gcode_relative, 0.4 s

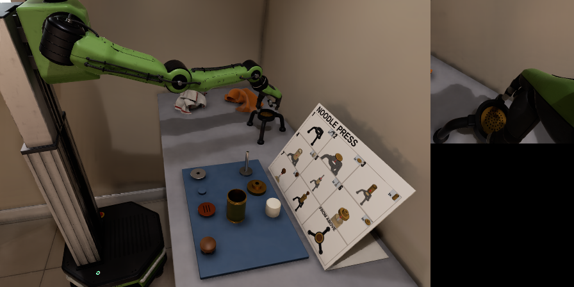R 769 -94 123, 1 13 -99, 100 -7 0, 44, tips 15 6 124, 15 87 126, 6 43 74, -10 40 66. Base. Camera 238 -1053 701, 24 78 -58, 96 -29 0

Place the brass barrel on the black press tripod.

G91 G1 X0.0 Y0.1 Z41.6 A-5.5 B0.9 C8.0 S44.2
